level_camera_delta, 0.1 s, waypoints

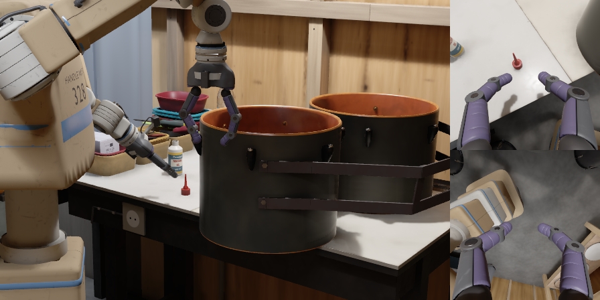R -23 335 1414, 0 100 0, 96 0 -29, 39, tips 0 -28 146, 0 28 147. L -144 544 1915, 61 68 40, 49 6 -87, 40, tips 0 29 146, 0 -28 147. Camera 628, 0 25 97, 100 -1 0

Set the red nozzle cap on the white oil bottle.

R500500500500501500501t500499500i500500500 L499519507498484491500t500500500i500499500
